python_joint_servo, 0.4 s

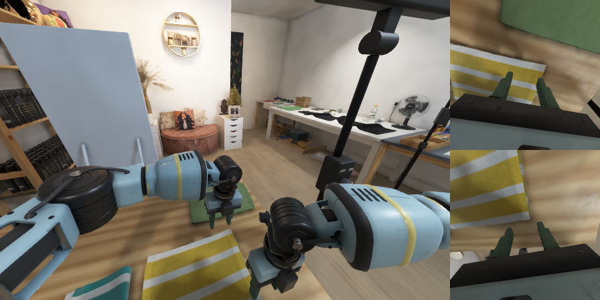R joints 125 30 -105 118 -85 70 60, 401 -67 371, -7 13 -99, 44 -89 -14, 50. L joints 119 12 -98 73 -88 89 86, 565 60 372, -4 10 -99, 42 -90 -10, 50. Torso joints 386. Base. Head 6 26. Camera 213 9 820, 90 9 -44, 10 -100 0
right.servo_j([2.187, 0.516, -1.826, 2.052, -1.492, 1.227, 1.040])
right.gripper.move(0.050)
left.servo_j([2.081, 0.209, -1.709, 1.276, -1.528, 1.549, 1.504])
left.gripper.move(0.050)
torso.move(0.386)
base.move(0.000, 0.000, 0.000)
head.move(0.099, 0.451)

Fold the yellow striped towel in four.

right.servo_j([2.174, 0.514, -1.836, 2.052, -1.511, 1.218, 1.045])
left.servo_j([2.055, 0.025, -1.720, 1.005, -1.528, 1.582, 1.420])
head.move(0.101, 0.452)
